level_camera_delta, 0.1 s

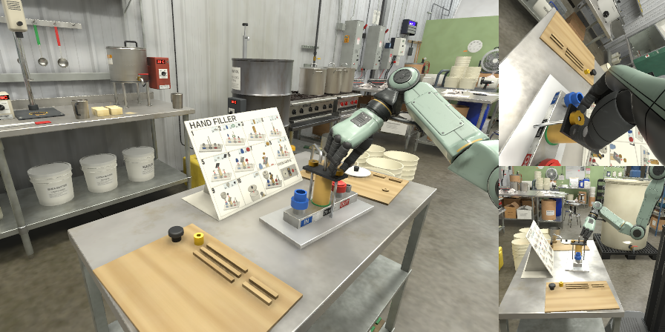R 246 270 705, -20 94 27, -85 -3 -52, 12, tips 19 34 148, 22 75 150, 8 53 77, -13 50 69. Base. Camera 437, 1 36 93, 100 -3 0

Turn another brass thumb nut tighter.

R501499499500517500488t503525492i503474490m500500499r500500499 B500500500
